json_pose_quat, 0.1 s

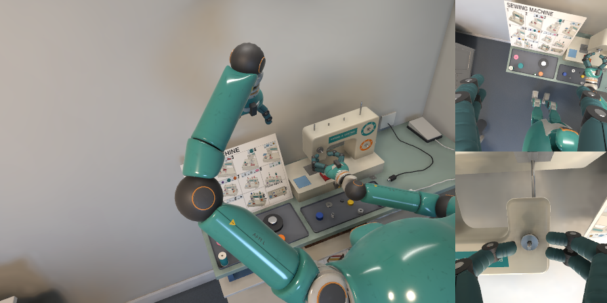R 618 -124 191, 100 -2 -9, 2 100 -1, 36, tips 0 -27 129, 12 26 131, -12 26 131. L 423 230 601, 27 6 -96, 14 -99 -2, 126, tips 0 75 145, 12 -74 147, -12 -74 147. Base. Camera -246 401 1136, 75 -13 -65, -30 -94 -17
{"right": {"position": [0.618, -0.124, 0.191], "rotation": [0.673, 0.004, 0.739, -0.011], "gripper": 0.036, "thumb": [0.000, -0.027, 0.129], "index": [0.012, 0.026, 0.131], "middle": [-0.012, 0.026, 0.131]}, "left": {"position": [0.423, 0.230, 0.601], "rotation": [0.022, -0.988, -0.069, -0.140], "gripper": 0.126, "thumb": [0.000, 0.075, 0.145], "index": [0.012, -0.074, 0.147], "middle": [-0.012, -0.074, 0.147]}, "base": [0.000, 0.000, 0.000]}

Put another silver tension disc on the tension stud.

{"right": {"position": [0.601, -0.120, 0.171], "rotation": [0.592, -0.007, 0.806, -0.016], "gripper": 0.037, "index": [0.012, 0.027, 0.131], "middle": [-0.012, 0.025, 0.131]}}
